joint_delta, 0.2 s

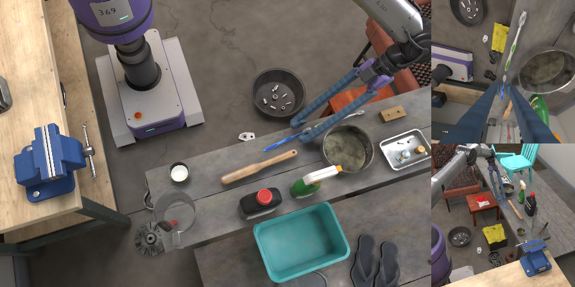R joints -49 81 38 -26 87 -41, 702 489 768, 8 -58 -81, 99 14 0, 26. Torso joints 205. Camera 1000 100 1793, -31 9 -95, 30 95 -1

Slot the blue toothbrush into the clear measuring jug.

R501502500500499500500
